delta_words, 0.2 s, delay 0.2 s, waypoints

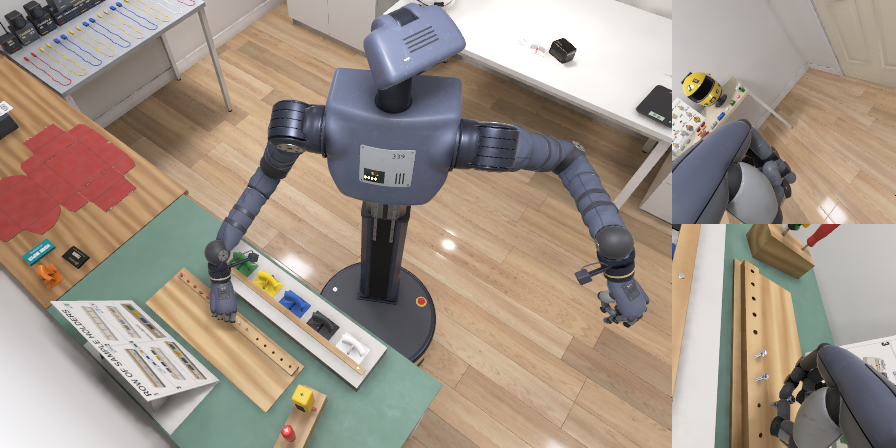R -376 1379 577, -20 98 -7, 29 -1 -96, 0, tips 18 37 106, 19 52 108, 7 43 70, -9 40 63, -21 39 57. L 613 1101 436, 0 100 0, -53 0 85, 0, tips 21 -44 80, 18 -47 124, 6 -44 74, -10 -40 66, -22 -38 60. Base. Camera 1444, -3 84 55, 100 3 0

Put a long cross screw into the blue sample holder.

R right 83 up 48 away 21 tipnear 5 ccw 16 tipright 5t500502499i500499499m500500501r500500500l500500500 L right 1 away 1 tipaway 0t501500500i499498501m500500500r500501500l500500500 B500500500
